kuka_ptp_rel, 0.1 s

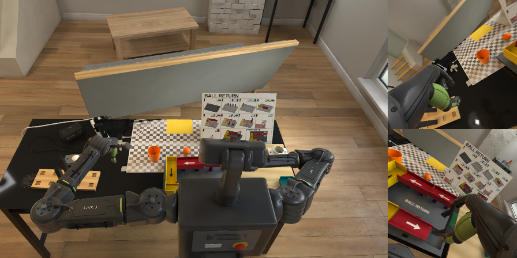R joints 74 46 -89 142 37 -90 97, 363 -100 172, 0 12 -99, 100 0 0, 71, tips 15 4 125, 24 90 125, 6 90 125, -10 43 56, -22 42 51. L joints 103 97 -102 121 72 -58 28, 403 423 226, 1 0 -100, -100 0 -1, 19, tips 15 -23 124, 15 -70 125, 7 -43 74, -10 -40 66, -22 -39 59. Torso joints 383. Base. Camera -424 151 1247, 70 -6 -71, -4 -100 5

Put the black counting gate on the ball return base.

R: PTP_REL {A1 -0.41, A2 -4.95, A3 -0.37, A4 -0.50, A5 -0.57, A6 -3.29, A7 2.91}
R: GRIP(56.3)
